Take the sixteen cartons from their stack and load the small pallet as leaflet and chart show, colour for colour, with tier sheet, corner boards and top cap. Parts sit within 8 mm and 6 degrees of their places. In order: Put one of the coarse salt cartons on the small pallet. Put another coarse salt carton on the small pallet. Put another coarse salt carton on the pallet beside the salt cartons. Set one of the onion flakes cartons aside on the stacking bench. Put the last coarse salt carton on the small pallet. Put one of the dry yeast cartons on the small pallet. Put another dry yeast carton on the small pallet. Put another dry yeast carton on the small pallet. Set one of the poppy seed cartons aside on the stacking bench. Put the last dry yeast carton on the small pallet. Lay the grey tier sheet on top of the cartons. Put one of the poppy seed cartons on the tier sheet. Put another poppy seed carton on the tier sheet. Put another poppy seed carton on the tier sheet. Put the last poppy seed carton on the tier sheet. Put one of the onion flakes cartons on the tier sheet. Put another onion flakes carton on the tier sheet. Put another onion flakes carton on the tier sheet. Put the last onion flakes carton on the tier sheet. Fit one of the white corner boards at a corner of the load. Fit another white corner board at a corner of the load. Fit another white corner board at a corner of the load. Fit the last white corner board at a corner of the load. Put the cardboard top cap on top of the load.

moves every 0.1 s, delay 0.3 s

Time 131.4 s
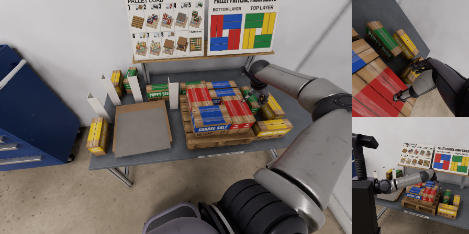C552 R594625374480598497597520513075t512495604i517583606m503582605r490583602e588557299 E477553

B502497502
B506489508
B513478517
B520467526
B526457533
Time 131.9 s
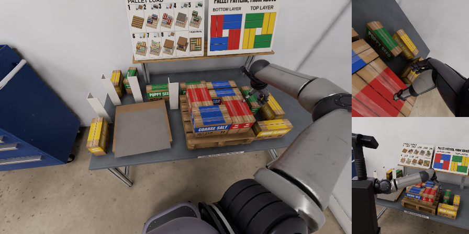C552 R594625375480598497597520513074t512496605i517583606m503582605r490583602e588557301 E477553

B530451538
B532447541
B532447542
B531449540
B529453537
